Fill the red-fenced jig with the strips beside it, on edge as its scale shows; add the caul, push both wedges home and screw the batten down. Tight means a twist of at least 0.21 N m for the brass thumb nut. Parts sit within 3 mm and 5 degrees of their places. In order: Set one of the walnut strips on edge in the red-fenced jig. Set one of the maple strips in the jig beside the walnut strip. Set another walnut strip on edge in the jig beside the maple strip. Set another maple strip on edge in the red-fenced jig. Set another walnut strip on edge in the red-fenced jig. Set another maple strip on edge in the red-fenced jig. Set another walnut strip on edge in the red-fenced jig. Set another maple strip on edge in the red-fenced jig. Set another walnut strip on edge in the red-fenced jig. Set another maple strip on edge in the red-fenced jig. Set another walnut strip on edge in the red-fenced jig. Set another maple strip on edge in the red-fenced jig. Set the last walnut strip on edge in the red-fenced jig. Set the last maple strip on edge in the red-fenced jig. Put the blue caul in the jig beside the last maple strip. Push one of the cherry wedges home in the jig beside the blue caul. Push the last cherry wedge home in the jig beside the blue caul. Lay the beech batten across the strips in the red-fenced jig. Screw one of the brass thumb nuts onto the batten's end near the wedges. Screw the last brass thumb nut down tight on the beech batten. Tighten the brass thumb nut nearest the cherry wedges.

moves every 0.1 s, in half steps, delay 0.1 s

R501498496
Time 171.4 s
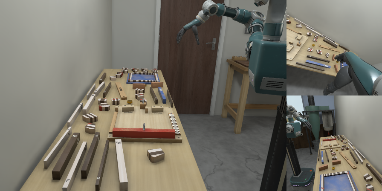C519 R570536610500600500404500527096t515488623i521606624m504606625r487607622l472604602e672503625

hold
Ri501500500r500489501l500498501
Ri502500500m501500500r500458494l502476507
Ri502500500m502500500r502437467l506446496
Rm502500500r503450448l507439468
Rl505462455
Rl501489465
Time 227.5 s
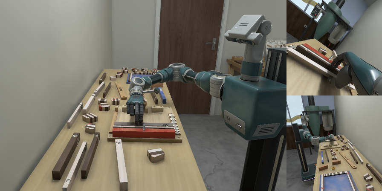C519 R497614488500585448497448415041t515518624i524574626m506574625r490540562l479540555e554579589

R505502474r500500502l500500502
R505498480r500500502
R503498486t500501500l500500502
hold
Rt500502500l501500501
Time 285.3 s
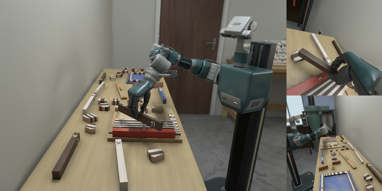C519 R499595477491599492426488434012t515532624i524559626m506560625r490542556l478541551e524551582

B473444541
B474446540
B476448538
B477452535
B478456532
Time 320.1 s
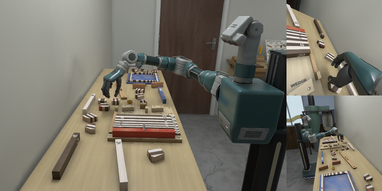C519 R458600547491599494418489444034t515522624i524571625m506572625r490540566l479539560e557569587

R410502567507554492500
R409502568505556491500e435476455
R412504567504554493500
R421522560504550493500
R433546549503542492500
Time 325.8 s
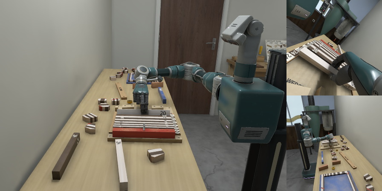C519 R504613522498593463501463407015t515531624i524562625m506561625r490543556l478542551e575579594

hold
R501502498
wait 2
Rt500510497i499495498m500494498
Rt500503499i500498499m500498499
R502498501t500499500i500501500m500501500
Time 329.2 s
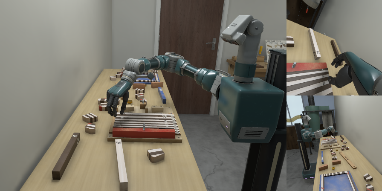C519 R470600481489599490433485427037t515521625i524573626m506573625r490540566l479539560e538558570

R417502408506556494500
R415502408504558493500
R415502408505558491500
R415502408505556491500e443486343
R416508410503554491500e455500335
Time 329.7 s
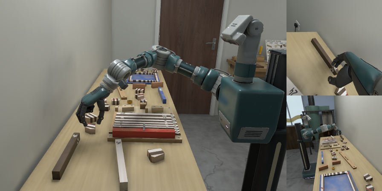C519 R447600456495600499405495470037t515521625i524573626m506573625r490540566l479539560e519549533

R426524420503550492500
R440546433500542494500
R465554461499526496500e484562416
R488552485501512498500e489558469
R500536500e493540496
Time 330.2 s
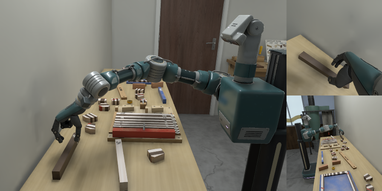C519 R434609442500600500400500500037t515521625i524573626m506573625r490540566l479539560e514557505

R502516501e496522499
Re498514499
hold
hold
hold
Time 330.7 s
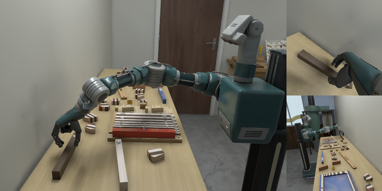C519 R434612442500600501400500501037t515521625i524573626m506573625r490540566l479539560e513562505

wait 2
R499512502499500502500t500506500i500494500m500495500
R499526504
R499530504499502502500t500506500i500494500m500495500
R500524500t500505500i500494500m500495500
R503516499t500505500i500494500m500495500
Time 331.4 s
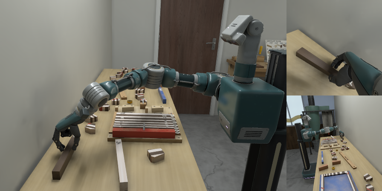C519 R433618443499600500400499502024t515528625i524566626m506567625r490540566l479539560e512565506

Rt500505500i500496500m500495500
Rt500500499i500499499m500498500
R502500501t501507498i499495499m500498499l500500499
Rt501512497i499493498m500496498r500500497l501500497
Rt502517495i499491497m500494497
R503494499r500500497l501501497
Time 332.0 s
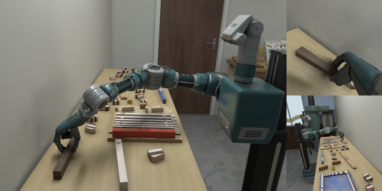C519 R433619443499600500400499502019t515529624i524563626m506564625r490540563l479539557e512566506

R503486499r500500497l501500497
R503462499l500500498
R502440501i498491498r500500497l500500498
R508418507499496502500e506462508
R517408518499488502500r500501497l500501498e509452530
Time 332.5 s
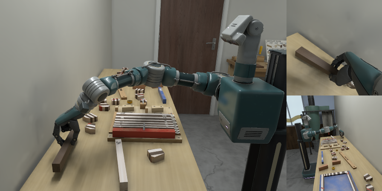C519 R433610443499600500400499502019t515530624i524564626m507564625r491540560l479540554e513563506

R537422546500476506500e513458587
R558448571499464508500e520472634
R573474590497454509500t501515496r499501499l500501498e532494661
R579490598496450511500e547514666
R582498600494448511500e562528660
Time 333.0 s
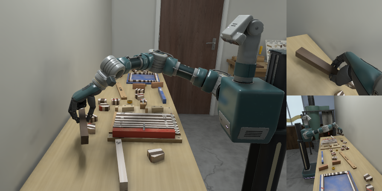C519 R446595460492600497405491471019t515530624i524563626m507564625r490541557l478541552e518553533

R582500600494448511500t502515496r500501499e574538648
R582500600492448510500e584546632
R582502600493446508500e593552618
R580500599491446508500e597554600
R579500598489448507500e598554584
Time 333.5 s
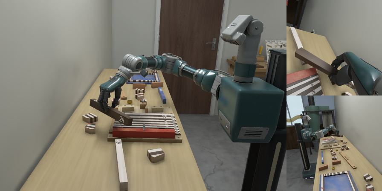C519 R470595490485598484434478428019t514529624i524563626m507564625r490542556l478541551e544566578

R578500600490448505500e595554568
R578500600490446505500e591546554
R578500600488446504500e581534540
R576502600487446502500e571520528
R572514594487450500500
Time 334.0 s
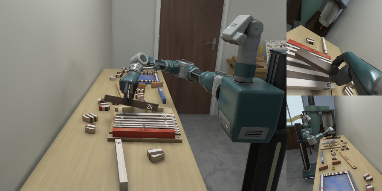C519 R491595518492595468477467408019t514529624i524563626m507564625r490542556l478541551e567576592

R565528583487456500500
R543540555492470499500
R519546524498486499500
R507536504501494498500
R503516499
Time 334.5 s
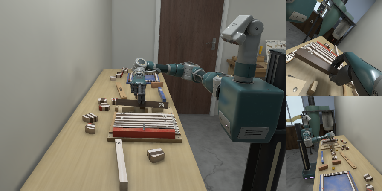C519 R501605530499592462498462408019t514529624i524563626m507564625r490542556l478541551e574579594

R503504499
hold
hold
hold
R504508493502502494500
R508520490503502491500
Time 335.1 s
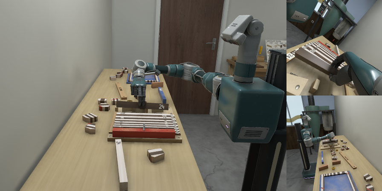C519 R501605530500592462498462408019t514529624i524563626m507564625r490542556l478541551e574579594

R507532485503502492500
R505538485
R504530487
R503518491
R502508494
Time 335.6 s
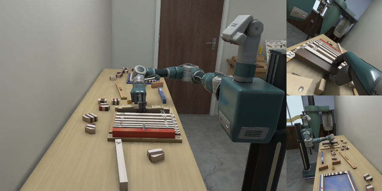C519 R502613527504593463495463407019t514529624i524563626m507564625r490542556l478541551e573581594

hold
hold
R500500500t502508498i500495499m500497499
Rt500499500i500499500m500499500
Ri500501500m500501500
R502498501498500499500t500498500i499502500m500502500
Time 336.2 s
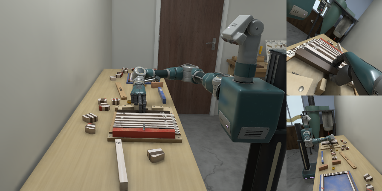C519 R502615527504593463495463407022t515528625i524564626m507565625r490542556l478541551e573581593

R501496503494500500500t500498500i499502500m500502500
R502492501487500502500t500497500i500503500m500503500
R502492488485500501500t500493500i500509499m500508500r500500503l500500502
R502496475485500501500i500508499r500499504l500499503
R501500471i500505499r500497504l501498506
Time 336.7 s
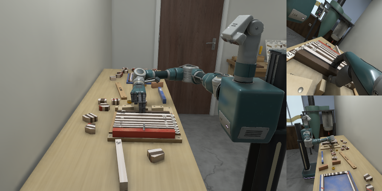C519 R502613526503589454495455411033t514523624i524571626m507571625r490542558l478541552e574582594

R502500475m500501500r500499505l500499504
R502498482r500499504
R502498488r500501503l500500502
R503500492t501501500r500500502
Rr500500502
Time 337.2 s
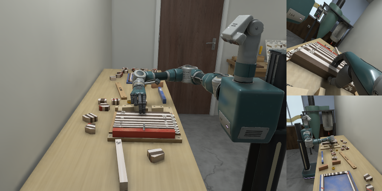C519 R502613521503588452496453412040t514519625i524574625m507574625r490541564l478540558e573583593

Rt501502500l501500501
Rr500500501
Rl500500501
R502496501
R501490509498500499500t501503499
R499476508504502499500
R499458496517504499500t500501500
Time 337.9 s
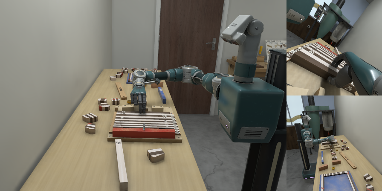C519 R502612522504588452495452412037t515521624i524574625m507574625r490540566l478540559e573582593

R496446469528510499500t500499500
R489448433533526496500
R483458401530540498500
R478478383522550499500
R477494374513554498500e439460473
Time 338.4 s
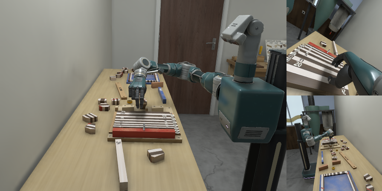C519 R498601507498597476473476407038t515521624i524574625m507574625r490540566l478540559e563577590

R479498377510552497500
R480498379510550497500
R479500381510550497500
R478500378510552497500
R475500375508554494500
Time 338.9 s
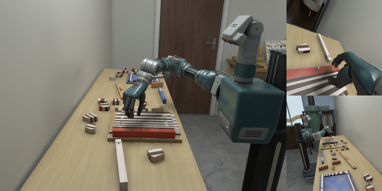C519 R492600475492599488432486428038t515521624i524574625m507574625r490540566l478540559e538563572

R474500371509556492500e398444353
R472502370510556491500e412448335
R473504373507554492500e433460330
R478522385505550491500
R482542403504542493500
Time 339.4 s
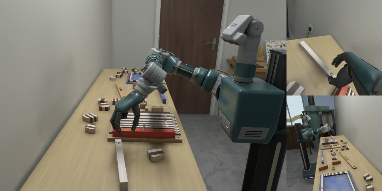C519 R485600444496600498406496465038t515521624i524574625m507574625r490540566l478540559e519552537

R490552442503526497500
R497550478501510498500
R501530496
R502514501
R503504499499500502500
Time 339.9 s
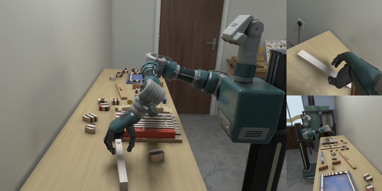C519 R482612431500600500401500486038t515521624i524574625m507574625r490540566l478540559e514556517

hold
hold
R498512499t500501500i500498500m500497500
R496526501500502500500t500504500i500496500m500495500e497510497
R498532499i500496500e497512497
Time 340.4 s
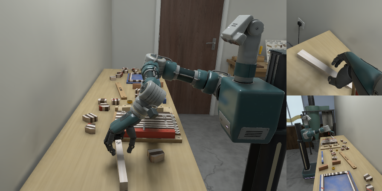C519 R482613431500600500401500486037t515521624i524573625m507573625r490540566l478540559e514557517

R501528498i500496500m500495500
R503518499t500503500i500496500m500495500
R503508499i500496500m500495500
Rt500503500i500496500m500495500
Rt499503500i500496500m499500500
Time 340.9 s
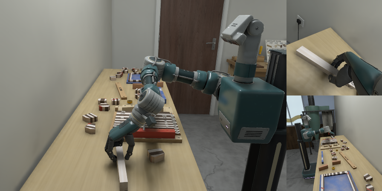C519 R481619431500600500401500487024t516526624i524566625m507565625r490540566l478540559e513559516

Rt499503500i500496500
Rt500498500i500496500
R503494499t500502499i500499499m500497499
R503486499t501508498i499497499m500494498r500500498l501500499
R503466499t501515496i499496498m500492497r500500497l501500497
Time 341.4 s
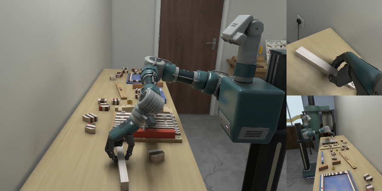C519 R481619431500600500401500487023t515526624i524563625m506565625r490540566l478540559e513559516

R500442500i499495499m500494498
R501420509501496503500t501513497i499494498r500500497l501500498e513458513
R506410521501490503500t501512497m500494498r500500497l500500498e517454531
R514422553498480506500l500500498e521470575
R519446587497468509500r500500497l500500498e528492622
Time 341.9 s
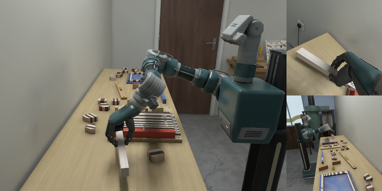C519 R481603433499600500401499483019t515529624i523563625m506563625r490540562l479540556e516551520

R522472611496458511500e542514651
R525490620494454511500r500501497l500501498e557534661
R527498621494452511500e575548659
R527500619494452511500e592556647
R527500619493452508500r499501499l500501499e607560633
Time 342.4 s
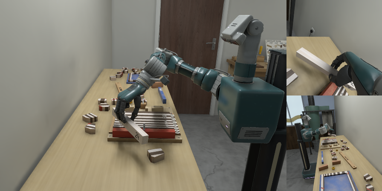C519 R488595465489599493418487444019t516529624i523563625m506563625r490541558l479541552e534559567

R525498620491454508500e618554614
R523500620491454508500
R522500617491454508500t500512497r500501499l500501499
R522500617490454505500
R521500619488454504500
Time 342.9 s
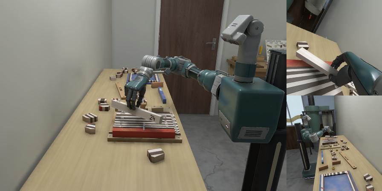C519 R493596495487597480447476419019t515529624i523563625m506563625r490542557l478542551e559570588

R522500622489452502500
R522500622489452502500
R519512612487454500500
R517528599489458501500e507508504
R512540563494472500500e501506503
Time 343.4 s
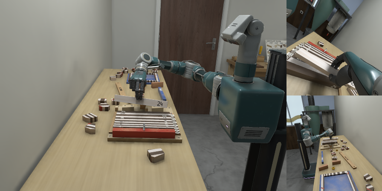C519 R499597527494594465486465407019t515528624i523563625m506563625r490542556l478542551e575577594

R508544526499486497500e500506500
R504532506
R502514501
R503504499
hold
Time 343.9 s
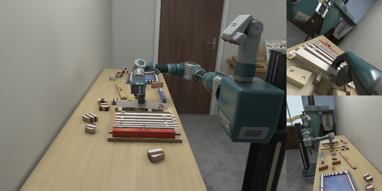C519 R501606536499593462498462407019t515528624i523563625m506563625r490542556l478542551e575578594

hold
R505520485501500496500
R508538475501498492500
R508536477
R503522486
